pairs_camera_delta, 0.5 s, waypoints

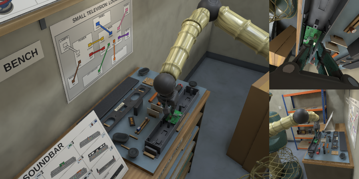R 171 83 1157, 24 45 86, -88 -28 39, 16. Base. Camera 897, -1 -78 -62

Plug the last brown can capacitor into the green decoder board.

position x=-78 y=+4 z=+3 rotation rx=+0.0 ry=-25.9 rz=-20.0 grip=+15 | base forward=+0 left=+0 turn_left=+0.0
